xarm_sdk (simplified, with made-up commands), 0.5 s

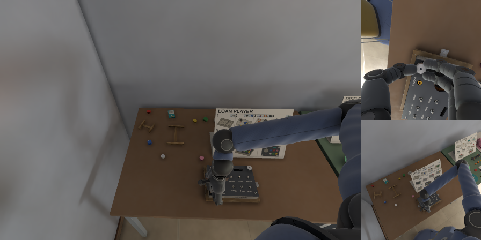R 405 -248 59, 0 1 -100, 100 -6 0, 12, tips 0 -20 159, 15 14 160, -15 15 161. Base. Camera 133 -26 922, 66 -15 -74, -23 -97 0
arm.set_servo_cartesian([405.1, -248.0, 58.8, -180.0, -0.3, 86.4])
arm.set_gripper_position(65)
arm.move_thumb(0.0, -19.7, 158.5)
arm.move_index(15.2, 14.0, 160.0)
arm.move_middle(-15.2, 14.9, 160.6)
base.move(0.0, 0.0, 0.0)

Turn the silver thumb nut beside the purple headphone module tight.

arm.set_servo_cartesian([405.4, -247.9, 58.6, -179.9, -0.2, 97.4])
arm.set_gripper_position(83)
arm.move_thumb(0.0, -21.9, 158.6)
arm.move_index(15.2, 16.0, 160.1)
arm.move_middle(-15.2, 16.8, 160.7)
